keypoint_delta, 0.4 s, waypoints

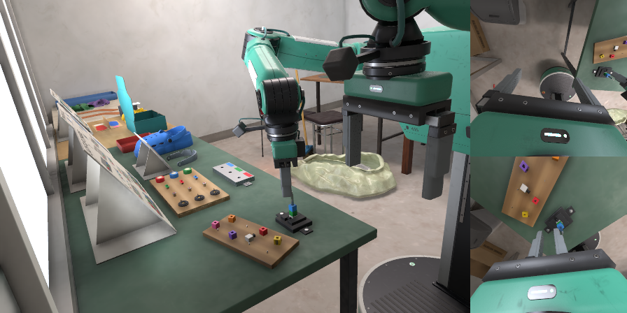R 77 331 655, 1 100 0, 5 0 100, 22. L 173 179 376, 0 100 0, -41 0 91, 110. Camera 443, -4 35 94, 99 11 0

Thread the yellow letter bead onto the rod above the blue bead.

R487512475472500513529500487 L500500500500501500500500500
